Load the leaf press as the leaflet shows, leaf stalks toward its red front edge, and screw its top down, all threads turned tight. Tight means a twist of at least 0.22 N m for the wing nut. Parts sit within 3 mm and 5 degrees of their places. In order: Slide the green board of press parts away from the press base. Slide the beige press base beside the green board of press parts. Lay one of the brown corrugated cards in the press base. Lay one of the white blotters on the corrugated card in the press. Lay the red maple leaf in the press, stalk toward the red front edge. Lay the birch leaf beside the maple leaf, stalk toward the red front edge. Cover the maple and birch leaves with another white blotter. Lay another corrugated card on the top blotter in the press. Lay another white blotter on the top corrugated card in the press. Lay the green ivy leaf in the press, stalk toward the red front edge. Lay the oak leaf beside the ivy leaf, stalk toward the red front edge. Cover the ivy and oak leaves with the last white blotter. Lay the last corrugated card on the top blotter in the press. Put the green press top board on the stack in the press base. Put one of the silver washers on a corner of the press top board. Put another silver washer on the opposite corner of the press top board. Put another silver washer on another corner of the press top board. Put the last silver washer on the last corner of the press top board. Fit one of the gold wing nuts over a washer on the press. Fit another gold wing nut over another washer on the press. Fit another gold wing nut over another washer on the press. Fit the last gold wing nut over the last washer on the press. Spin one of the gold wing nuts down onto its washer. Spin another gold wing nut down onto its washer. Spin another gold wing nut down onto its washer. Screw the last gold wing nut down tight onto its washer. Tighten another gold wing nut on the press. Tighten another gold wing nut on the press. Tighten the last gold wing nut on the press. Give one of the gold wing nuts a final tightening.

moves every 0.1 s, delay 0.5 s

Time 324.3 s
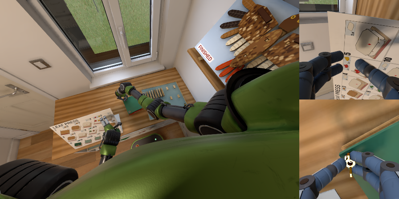C564 R434722361500600500600500503005t500487645i512509646m488510646e510638304 L416679299441537571513592463018t500518646i512483646m488483647e432637181 E480564

R500500499
R500501499m500493497
R500503499
R501504499
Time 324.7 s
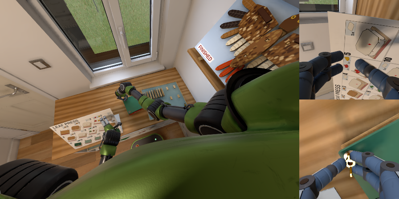C564 R434721361500600500600500503005t500487645i512509646m488510646e510639304 L416679299441537571513592463018t500518646i512483646m488483647e432637180 E480564

R501504499
R501504499
hold
hold
hold
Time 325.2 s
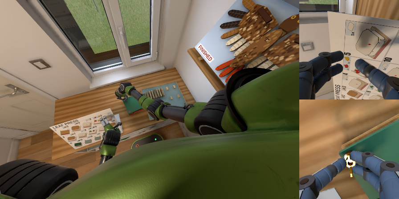C564 R434722361500600500600500503005t500488645i512509646m488510646e510638304 L416679299440537571513592463018t500518646i512483646m488483647e432637180 E480564

R501500500
R501498500
R501497500
hold
